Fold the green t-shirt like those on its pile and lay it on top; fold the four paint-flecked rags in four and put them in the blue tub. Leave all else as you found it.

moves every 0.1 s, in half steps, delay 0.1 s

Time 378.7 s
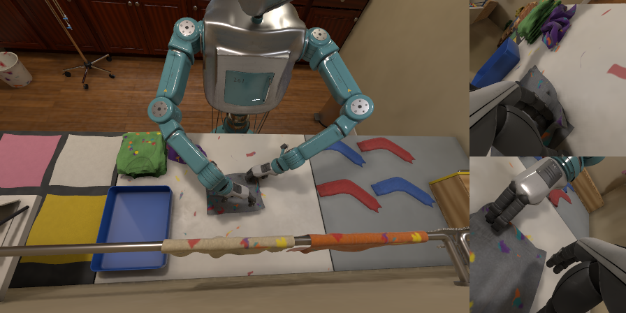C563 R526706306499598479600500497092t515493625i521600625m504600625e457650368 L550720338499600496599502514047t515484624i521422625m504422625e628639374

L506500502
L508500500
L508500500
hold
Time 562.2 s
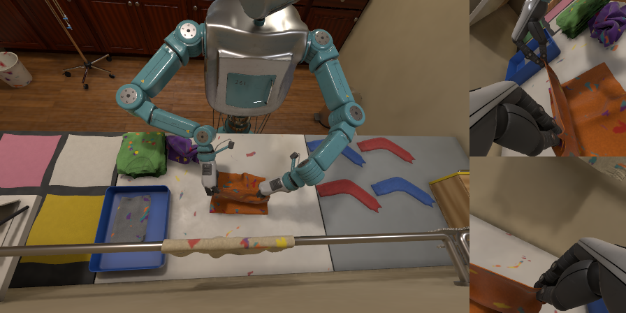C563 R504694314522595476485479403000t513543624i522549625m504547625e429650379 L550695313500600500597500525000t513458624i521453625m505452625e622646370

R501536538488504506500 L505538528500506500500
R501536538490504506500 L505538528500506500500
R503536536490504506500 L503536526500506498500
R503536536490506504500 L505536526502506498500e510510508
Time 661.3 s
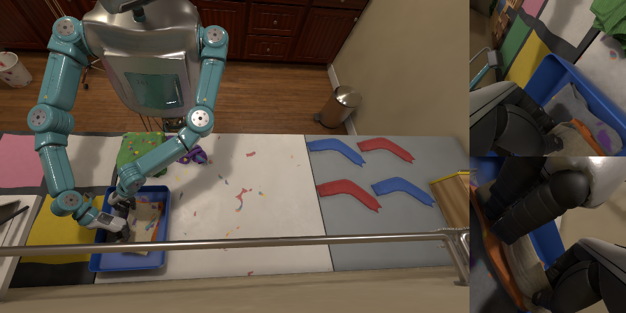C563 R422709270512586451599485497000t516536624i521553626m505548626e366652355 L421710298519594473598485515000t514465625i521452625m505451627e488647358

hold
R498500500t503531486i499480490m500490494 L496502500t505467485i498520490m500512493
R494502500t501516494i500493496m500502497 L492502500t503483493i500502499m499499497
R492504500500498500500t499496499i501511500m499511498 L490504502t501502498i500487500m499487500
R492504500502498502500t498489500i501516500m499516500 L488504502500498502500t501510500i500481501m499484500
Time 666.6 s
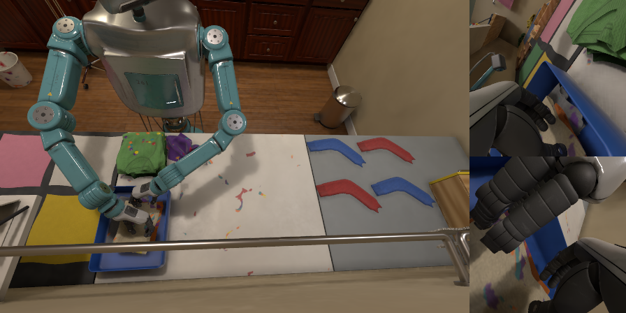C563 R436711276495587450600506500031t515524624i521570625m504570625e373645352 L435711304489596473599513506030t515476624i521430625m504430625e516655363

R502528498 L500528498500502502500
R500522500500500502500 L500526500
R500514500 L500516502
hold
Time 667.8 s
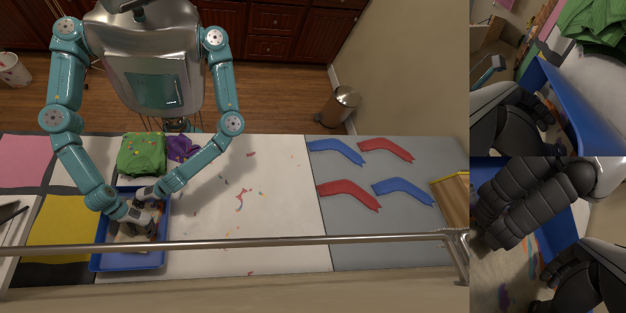C563 R436716276494586450600507500025t515526624i521567625m504566625e377649353 L436717304488596473599514506026t515474624i521432625m504433625e515659364

R496502500t501504500i500495500m500495500 L494504500t500496500i500505500m500504500
R494502500t501504500i500495500m500495500 L494504498t500496500m500504500
R494502498t500504500i500495500m500495500 Lt501496500i500505500m500504500
R494502498t500504500i500494500m500495500 L496502500t501496500i500505500m500504500
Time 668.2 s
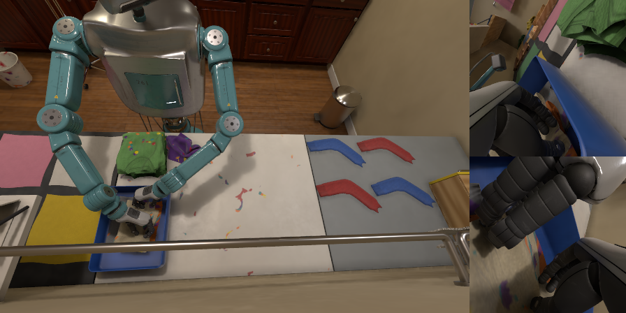C563 R434716276494586450600507500016t515530624i521563626m504561625e376649353 L434717304488596473599514505018t515470624i521437625m504437625e513659364

R496502500t500504500i500494500m500495500 L496502500t500496500i500505500m500504500
R494502500t500505500i500493499m500495500 L496504500t500495500i500506500m500505500
Rt500505500i500492499m500495500 L496504498t500495500i500506500m500505500
R494502498t500505500i500493499m500495500 L496504498t500495500i500507500m500505500
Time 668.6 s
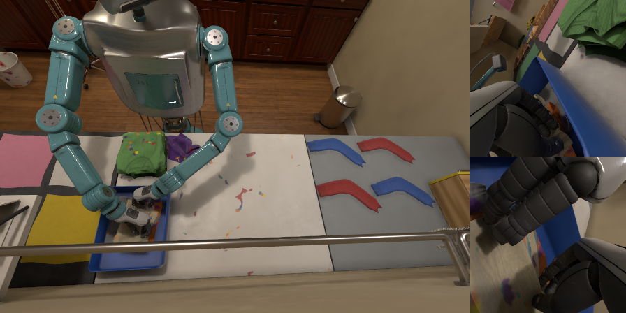C563 R434716276494586450600507500006t515535625i521556626m504555625e375649353 L433717304488596473599514505009t515465625i521441626m504443625e513659364

R494502498t501505500i500494500m500495500 L496504500t500495500i500508499m500505500
Rt501506500i500494500m500494500 Lt500494500i500508499m500505500
Rt500506500i500493499m500494500 L498506500t501494500i500508499m500506500
Rt500508499 Lt501492499i500507498m500506499
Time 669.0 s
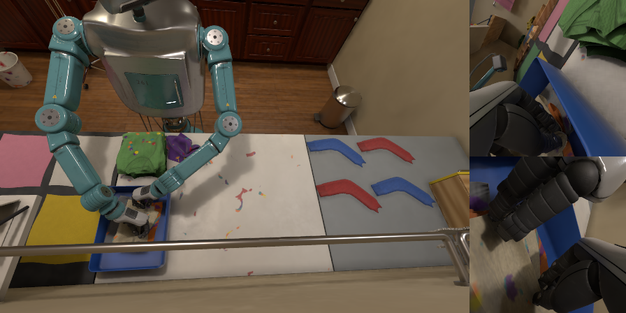C563 R433716276494586450600507500000t515537626i522552626m503550626e375650353 L433717304488596473599514505000t514462625i521448626m504447626e512659364

Rt501511497i499492497m501497498 Lt501496499i500504499
Rt502524491i498483493m502492495 Lt502484494i499511496m501506496
Rt504535483i496475488m502488492 Lt504471487i498519491m501510494
Rt505539480i498472486m501485492 Lt506461480i497525487m501513492
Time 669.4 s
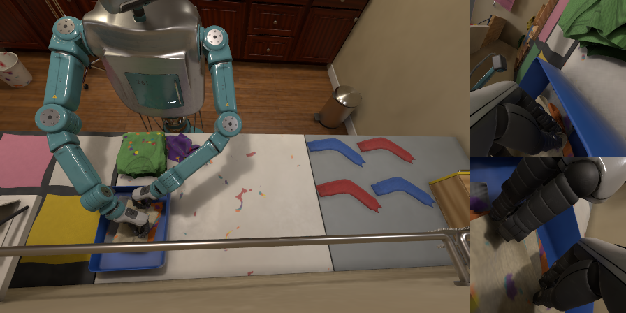C563 R433716276494587450600507500000t513537626i517552626m504550626e374650353 L433717303488596473599514505000t514462625i521449626m504448626e512659364

Rm501486492
Lt507463481
R498502498
hold
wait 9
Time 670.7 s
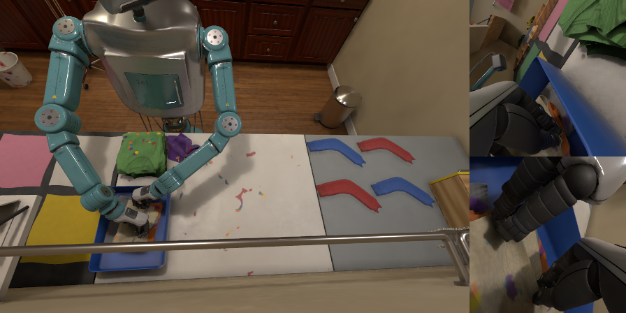C563 R433716276494586450600507500000t515537626i521551626m504550627e374649353 L433717303488596473599514505000t511459624i521453625m504448626e512659364

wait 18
R498498498 L500498500
R498492498e496488498 L500492500
R498486498e492484496 L498488500
R498484496e496488498 L498486498
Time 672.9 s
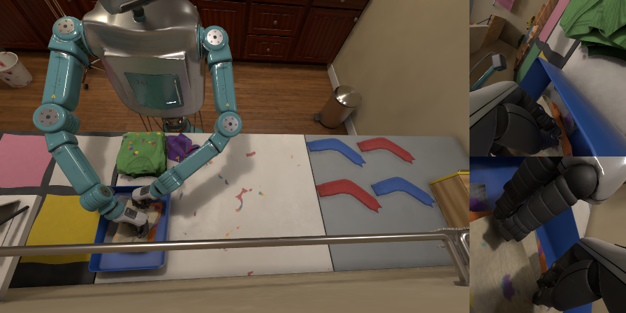C563 R433715276494586450600507500000t515537626i522551626m504550627e374649353 L433716303488596473599514505000t511459624i521453625m504448626e512658363

R500486494e500492498 L498486496
R500486492e506494498 L500488492
R500490488 L500492490
R501492484 L500492486
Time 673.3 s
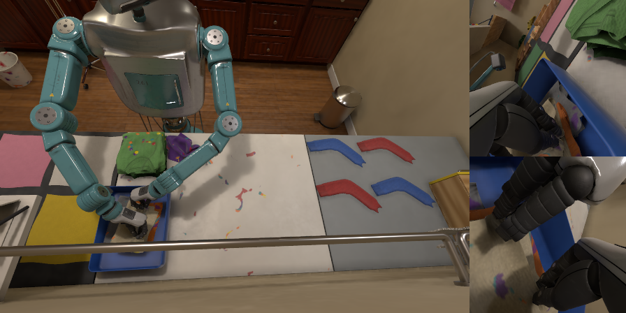C563 R432712274494586450600507500000t515537626i522551626m504550627e374646352 L433713302488596474599514505000t511459624i521453624m504448626e512656363

R501496484 L501494484
R501498484 L501496484
hold
L500500498
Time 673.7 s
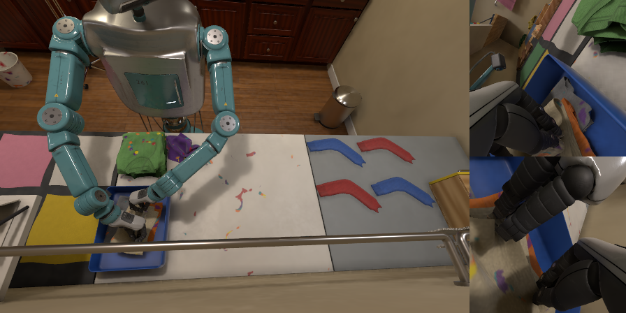C563 R433711271494587450600507500000t515537626i522551626m504550627e379647352 L433712299488596474599514505000t511459624i521453624m504448626e509656362

hold
hold
R502504498 L504504498
R504506500 L508506498
R506510500 L510510500
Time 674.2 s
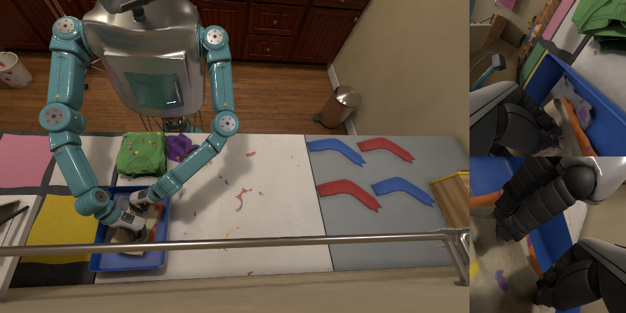C563 R433712271494586450600507500000t515537626i522551626m504550627e380647352 L433713299488596473599514505000t511459624i521453624m504448626e509656362

R506512500 L508512500
R504514500 L504514500
R502514500 L502514500
R500514500 L502514500
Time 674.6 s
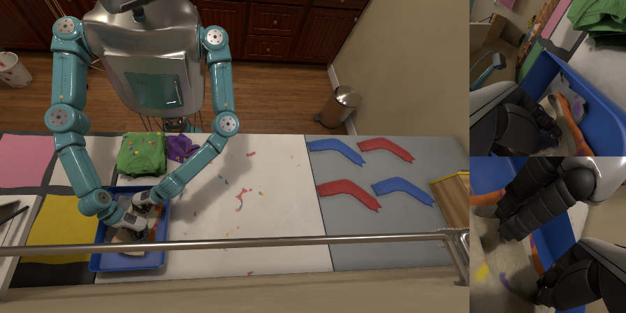C563 R434714271494586450600507500000t515537626i522551626m504550627e382648353 L435715298488596473599514505000t511459624i521453625m504448626e510657363

R502510500 L502512500
R500506500 L500508500
hold
hold
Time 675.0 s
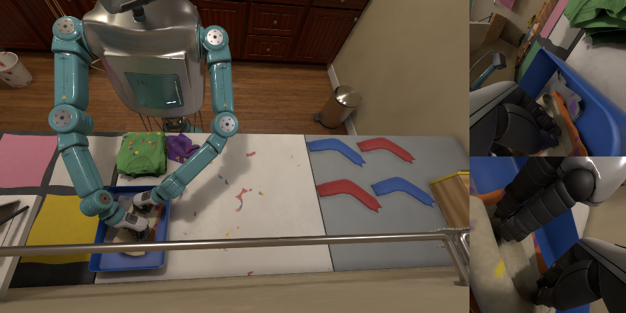C563 R434716271494586450600507500000t515537626i522551626m504550627e384649353 L435717298488596473599514506000t511459624i521453624m504448626e509658363

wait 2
R502502500t504536482i497477488m501488492 L502502500t508468484i498518491m501511494
R504502500t502519491i499494497m500500496 L506502500t506485493i499503497m500501497
R506502500t500495498i500511500m500511498 L508502500t505508499i500485501m500487499
R506502500t500485500i500518500m500515500 Lt504519501i500477501m500485500
R506500500t500482500i499520500m501517500 L506502500t506522501i500476501m500483500
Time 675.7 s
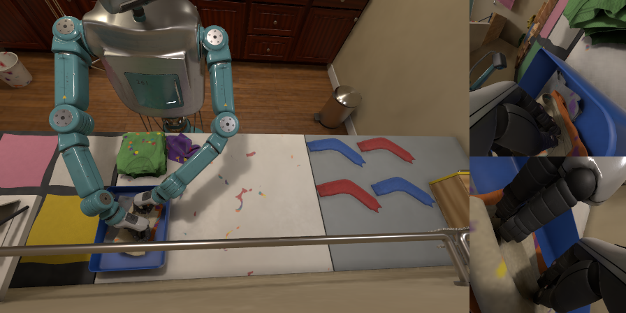C563 R435716271494586450600507500003t515538624i521555625m504556624e385649353 L436717299488596474599514505001t512460623i521447624m504441625e510659363

R506500500t500483500i499518499m500513501 L506502500i500480500m500490501
R506500500t501488499i499509499m500506500 L506500500t501506500i500487499m500496500
R506500500i500501500 L504500500t500502500i500492499
R504500500i501497500 L504500500m500501500
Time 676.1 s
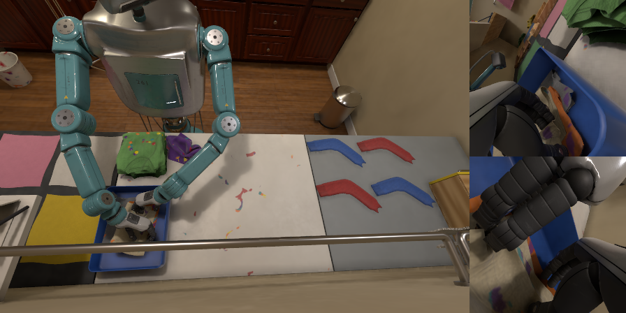C563 R436716271494586450600507500039t515519624i520575625m504571625e387649354 L437717299488596474599514505038t516478624i521424624m504428625e511659364

R504500500t501499500i501496500 L506500500t500497500i500496500
R506500498t500501500 L506500500t500487498i500505500m500504499
R506498500t500502500 L506498500t501476494i500515499m500507498
R506484502t500504501 L504484500t503468488i500522496m500510496
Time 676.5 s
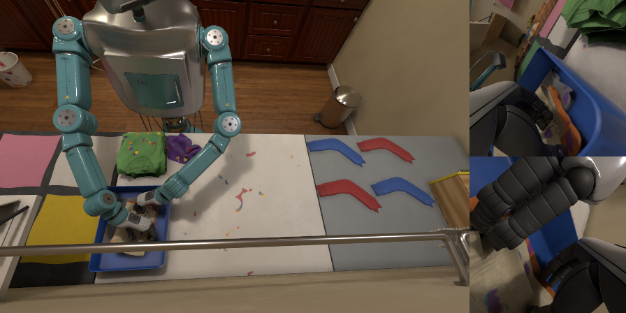C563 R437716271494587450600507500039t515517624i521571625m504571625e388649354 L438717299488596473599514505030t516472624i521423624m504431625e512659364

R500468502t500505501 L502468502t502479492i500516497m500508497
R500456506 L498456504t498520505i500495502m500494502
R498454510500500498500 L498454506500500498500t498529508i500490504m500490504e518470491
R496452512500500496500e448466488 L498452510500498496500t498529507i500490503m500491503
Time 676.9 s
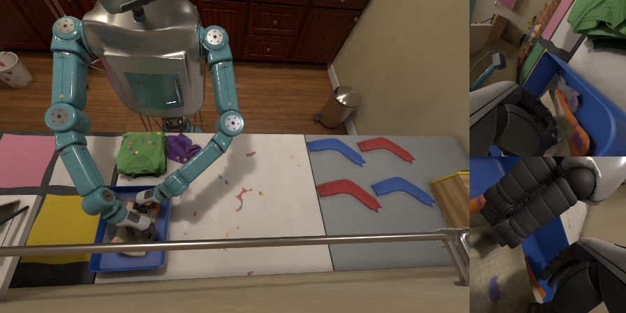C563 R437710272494586450600507500035t515521625i521571625m504571625e382646352 L438711299488596473599514505002t517454618i521437623m504437623e514656363

R494452514t500501500 L494450514500496494500t500511502i500497501m500497501
R491452518502502494500 L491452518500496492500t500501500
R491456522502502492500 L489454520500496492500
R489462522502502492500 L487458520498494490500
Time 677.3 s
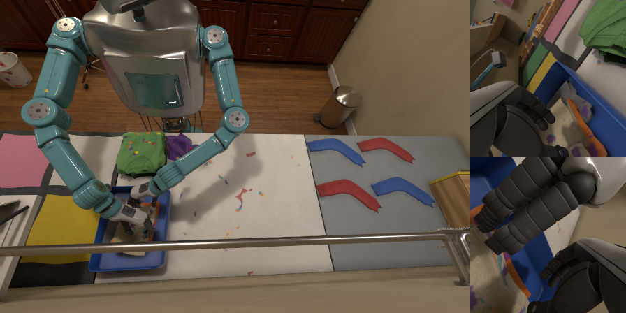C563 R436699275496587451600504499033t516523625i521571625m504571625e369638350 L437700302493596473599509508035t515479625i521429626m504429626e518647361

R489466518502502494500 L489466520498494490500t500499500
R494480512 L494480514
hold
L500500500
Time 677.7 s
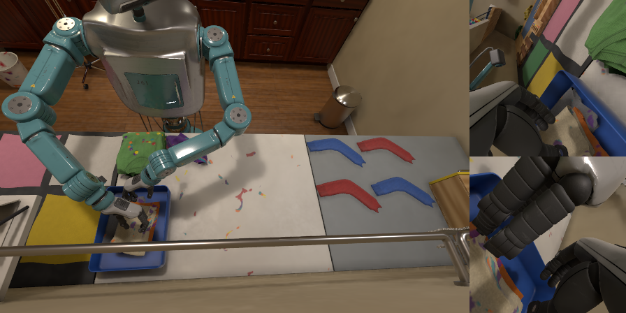C563 R435693279499587451600500498033t516523625i521571625m504571625e363635351 L435694306499596472599504511034t515478625i521429626m504429626e519644360

hold
hold
B498502500
B492509500
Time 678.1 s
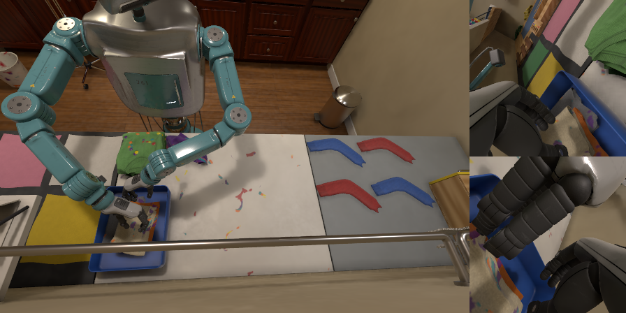C563 R435694279499587452600500498033t516523625i521571625m504571625e364635351 L436694306499596472599504511034t515478625i521429626m504429626e519644360

B484518500
L504496504500500500500 B476527499
B469535499
B463542499
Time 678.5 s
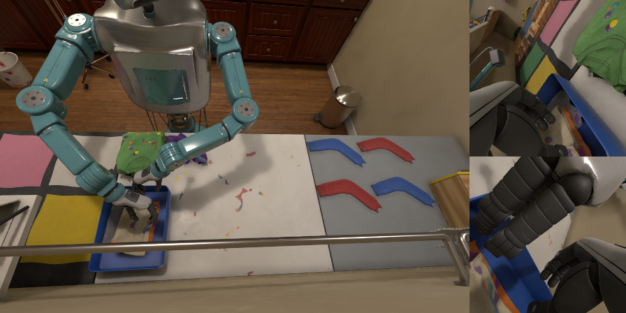C563 R445694289499588452600500498033t516523625i521571625m504571625e374635361 L446694316499596472599504511034t515478625i521429626m504429626e529643370

L502500500 B460546499
R502498502 B459547499
B459547499
B460545499
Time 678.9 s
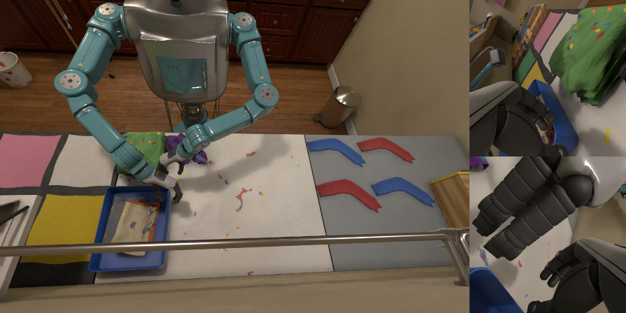C563 R464693308498587452600500498033t516523625i521571625m504571625e394635380 L465694335499596472599504510034t515478625i521429626m504429626e549644388

B464540499
B469534499
B476527499
B483519500
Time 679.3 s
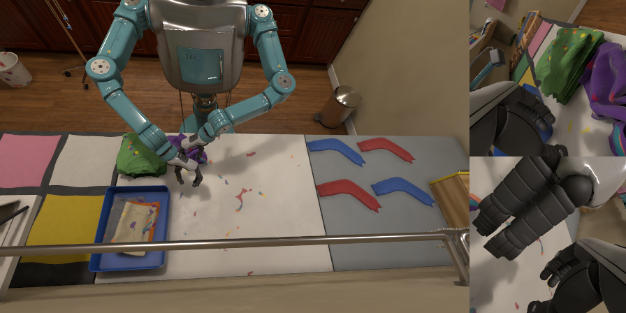C563 R479693323498587451600501497033t516523625i521571625m504571625e408635395 L480694350499596472599504510034t515478625i521429626m504429626e564644403

B492510500
hold
hold
hold
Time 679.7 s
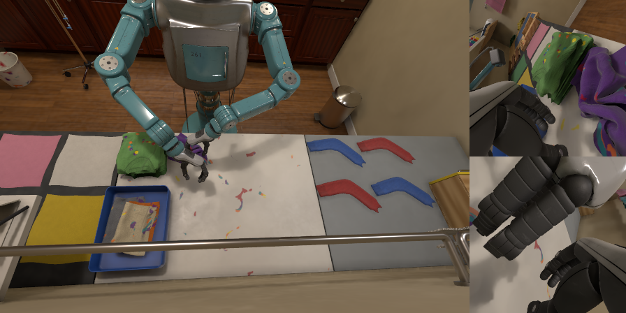C563 R481694325498587452600501497033t516523625i521571625m504571625e411635397 L482694351499596472599504510034t515478625i521429626m504429626e566644405

hold
hold
hold
R498500502t500501500i500501500m500499500 L500500502
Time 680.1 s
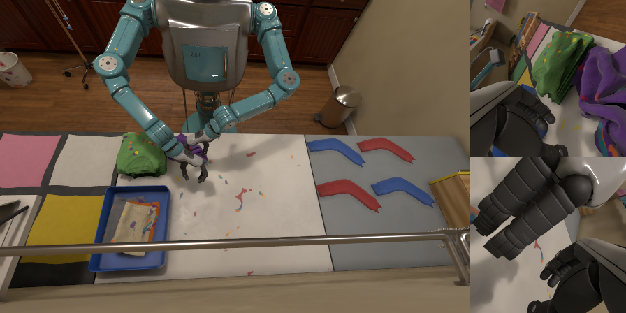C563 R481693325498587452600500497033t516523625i521571625m504571625e411635397 L482694351499596472599504510034t515478625i521429626m504429626e566644405

R487500518504500502500t500505500i500496500m500495500 L506496510502496500500t500501500i500499500m500499500
R475500535506500502500 L509494520504490498500
R469502545510500502500t499505500m500495500 L509492528506486498500
R464504547510500504500t499505500i500496500m500495500 L507492534508482498500
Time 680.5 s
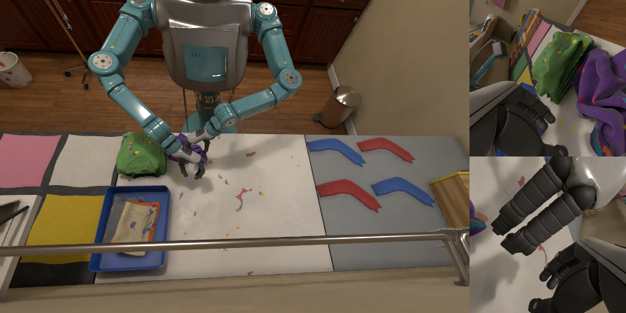C563 R477694331497589455600502497024t516527625i521567625m504566625e404634399 L484693355501597474599503516035t515478625i521428626m504428626e569643406

R464506549512500504500t500505500m500495500 L509494538510480498500
R462508551512498504500t500505500i500496501m500495500 L507496542510478500500
R460510549512498506500t500505500i500496500m500495500e459486515 L505498544510474500500
R460510547512500506500t500505500i500495500m500495500e463486515 L500498548510472500500
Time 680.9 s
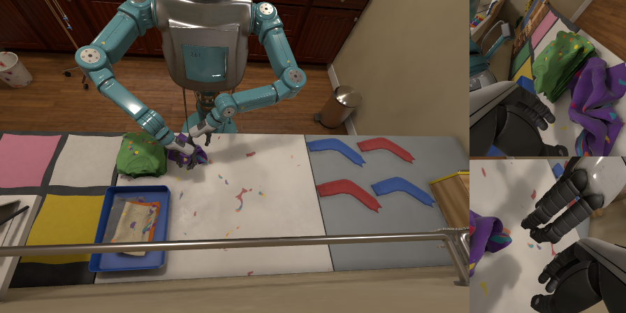C563 R469695341494592462600506498014t515533625i521563626m504560625e395631402 L486692364505598482595501532036t515478625i521428626m504428626e573642407

R463512545514500506500t500504500i500494500e467490515 L498500550512472502500
R465516543514500506500i500495500 L496500552512470504500
R465524539512500506500t500504499i500498499m500498499 L494502552512468506500
R467530537512500506500t500501500i500498500m500499500 L492504554510466506500
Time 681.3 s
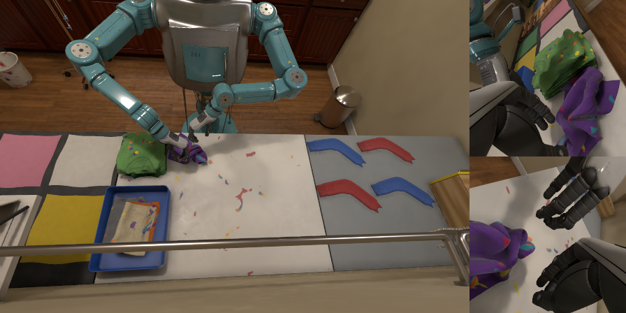C563 R462698350490595469600510499005t515537625i521557626m504557625e390630404 L485692374506599489587500549036t515478625i521428626m504428626e574644408

R469536533512500506500 L488508554510466506500
R471538529510500504500 L484508554510466506500e486520502
R473538525508500504500 L484508552510466506500
R477534521508500504500 L486508546508470506500
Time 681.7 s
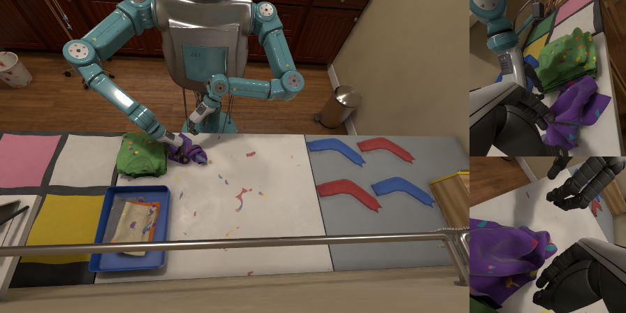C563 R455706357486596477599514500004t515538625i521556626m504556625e385633408 L482694387502600498570500571036t515478625i521428626m504428626e572649409

R488522514 L491506528504480506500
hold
hold
hold
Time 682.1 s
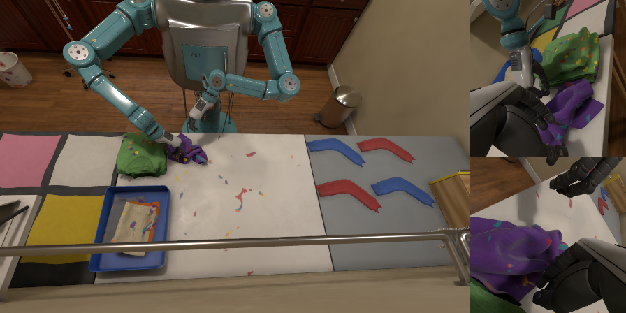C563 R453709359485597479599515500004t515538625i521556626m504556625e384634408 L481694390500600500564500577036t515478625i521428626m504428626e570652409

R500510500500500506500 L500500500
R502520500500500512500
R506524502500500514500
R504524502500500512500
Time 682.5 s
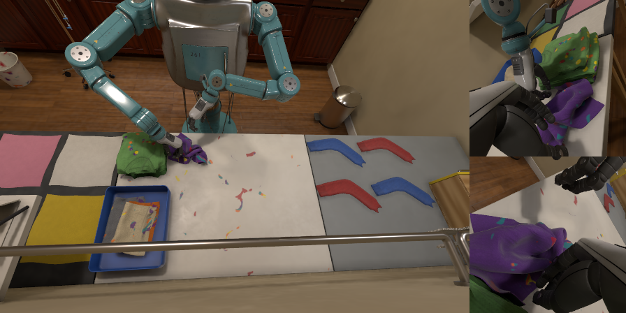C563 R453713359479595479598522500004t515538625i521556626m504556625e387634406 L481694390500600500564500577036t515478625i521428626m504428626e570652409

R504526502502500512500
R504526502502500512500e524498487
R504522502
R502516500
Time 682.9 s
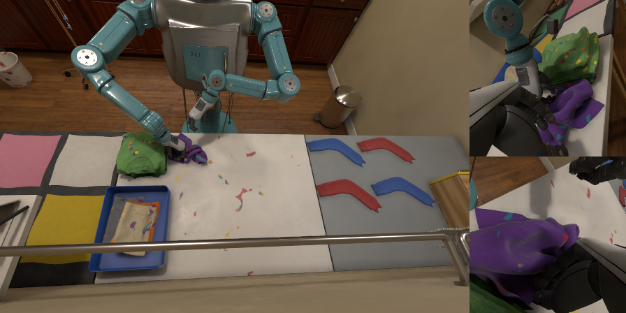C563 R454718360472594479596529500004t515538625i521556626m504556625e392635404 L481694390500600500564500577036t515478625i521428626m504428626e570652409

R500514500
R500512500
R502508498
R502508496
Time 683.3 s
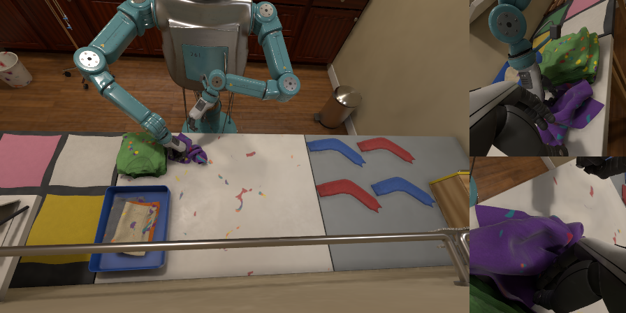C563 R454719360472594479596529500003t515538625i521554625m504556625e392636404 L481694390500600500564500577036t515478625i521428626m504428626e570652409

R504506490500500502500i500503501
R508504486i500505501
R513504484
R517504481i500507502
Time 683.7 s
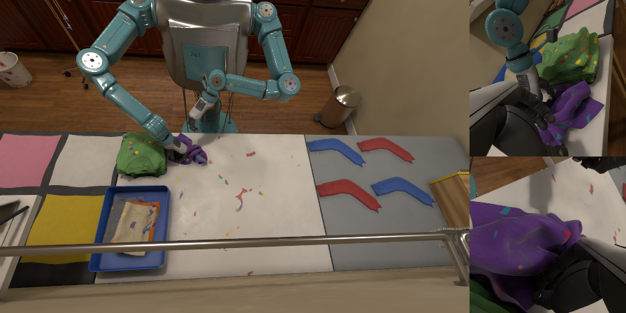C563 R456720357471594479596529500002t515537625i521553624m504556625e394636403 L481694390500600500564500577036t515478625i521428626m504428626e570652409

R519504479
R519502477i500508503
R519504475
R519504475i501508502
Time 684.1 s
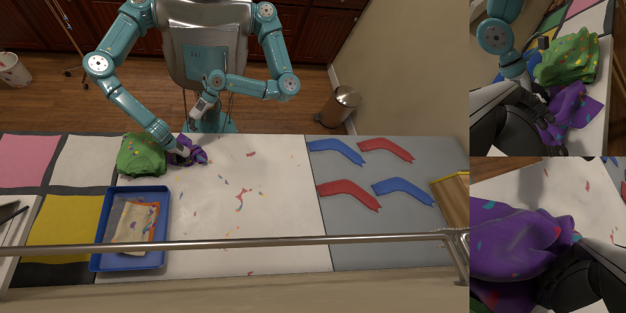C563 R459719353471594479596529500003t515537625i521554625m504556625e399638401 L481694390500600500564500577036t515478625i521428626m504428626e570652409

R519506479i501508502
R519506481
R515506482i501509503
R513506484
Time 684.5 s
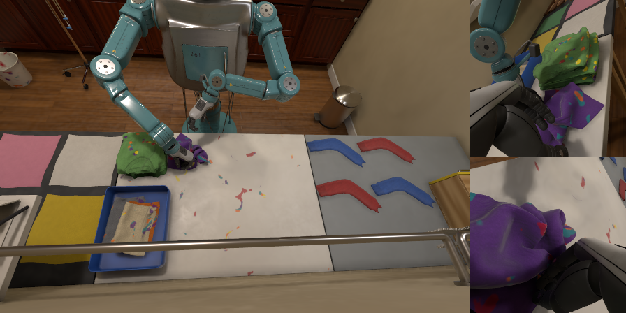C563 R464719348471594479596529500003t515537625i521554625m504556625e406639399 L481694390500600500564500577036t515478625i521428626m504428626e570652409

R508506488
R506506490i501510503
Ri501510502
hold
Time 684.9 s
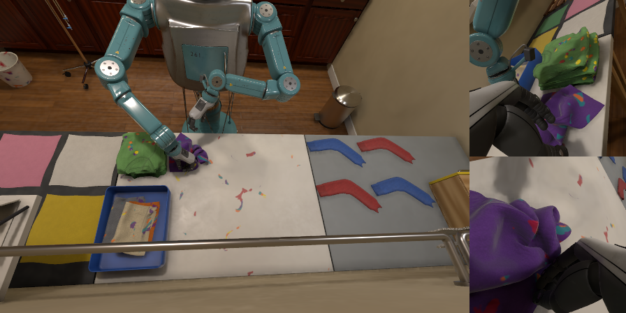C563 R465719346471594479596529500003t515537625i521556625m504556625e408640399 L481694390500600500564500577036t515478625i521428626m504428626e570652409

hold
R504508500
R510506498
R518506497i500509503
R524506495
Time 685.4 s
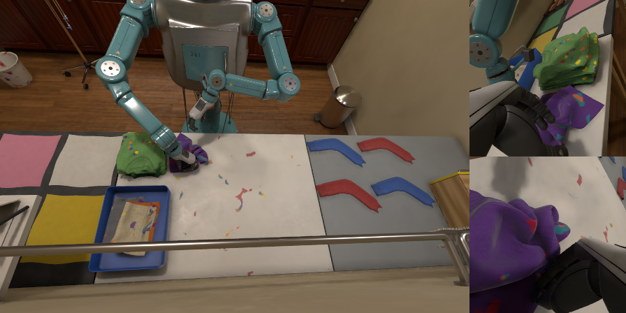C563 R466719346471594479596529500004t515537625i521556625m504556625e410640399 L481694390500600500564500577036t515478625i521428626m504428626e570652409

R528506495
R532506493
R532506493
R528506495e532502497
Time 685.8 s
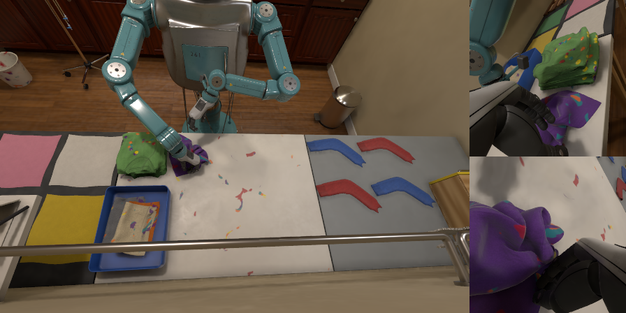C563 R471719344471593479596529500004t515537625i521556626m504556625e415641398 L481694390500600500564500577036t515478625i521428626m504428626e570652409

R522506497e524500497
R516506497i501509502e516502501
Re510504500
hold
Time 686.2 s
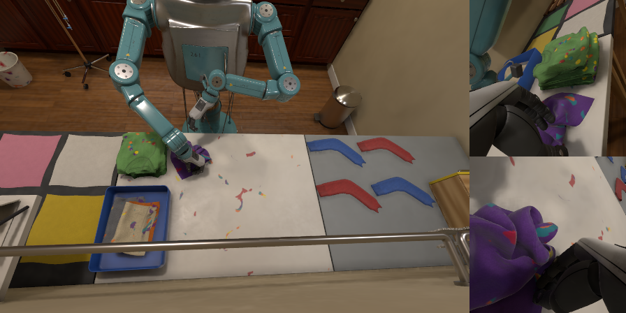C563 R476719343471593479596529500004t515537625i521557626m504556625e420641397 L481694390500600500564500577036t515478625i521428626m504428626e570652409

Ri501508502
hold
Ri501507502
R500502502500500498500t500495500i501512502m500505500 L494504500500498500500t500501500i500499500m500499500
R498492502502500496500t500489500i501520501m500511500 L480510499498496500500
R496484500504500494500t500484500i500526499m500514500 L466516497498492502500
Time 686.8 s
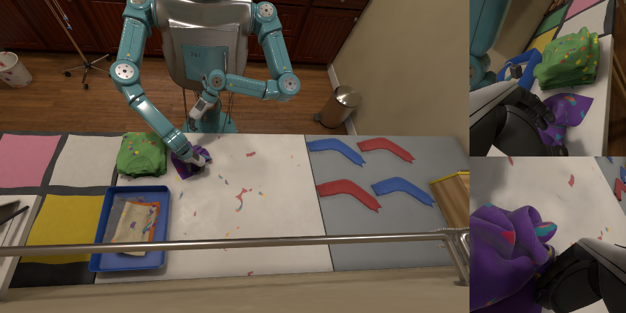C563 R476719343472594479596528500009t515535625i521561626m504558625e419641397 L480695390500600500563500578036t515479625i521427626m504427626e568653409

R494480500504500490500i500523497m500513500 L460520497498490502500t500501500
R492480500504500488500i499507498 L458524499496490502500
R490482500504502486500i500494500 L458526499496492502500
R486486500505502482500i500490501 L458530499498492502500
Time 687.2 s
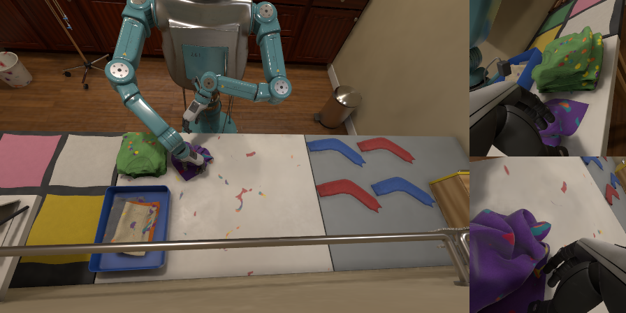C563 R475715343479596482598522501041t515522625i521583624m504573625e415641398 L472699390499600498558503582038t515479625i521427626m504427626e559658409

R480488499505500478500t500499500i500492501 L460532497498492502500e458516501
R474492501505500476500 L462534497498494502500
R470494503507498474500 L464534497498494502500
R470496503507498472500 L468534499498494502500
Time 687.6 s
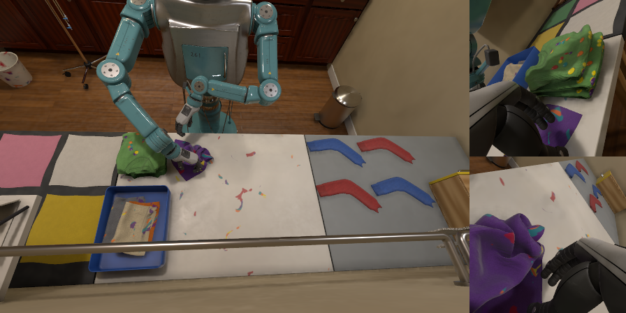C563 R471713344494599486600506501038t515521625i521574626m504573625e406644400 L464706389498600496554504584038t515480625i521427626m504427626e551661409

R470498501507498474500 L474534499
R476500501505498480500 L482524497500498500500
R488500500 L490512500500498500500
hold
